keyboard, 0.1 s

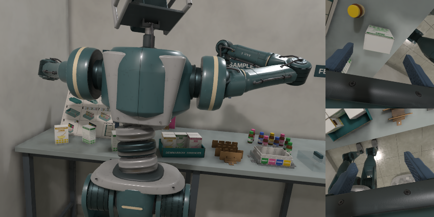R 266 139 1015, 0 100 -1, 100 0 -9, 90. L -219 337 1117, 1 100 -2, 29 -2 -96, 97. Base. Camera 482, 2 21 98, 100 -7 0

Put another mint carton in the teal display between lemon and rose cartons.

L> f12 w1 x10
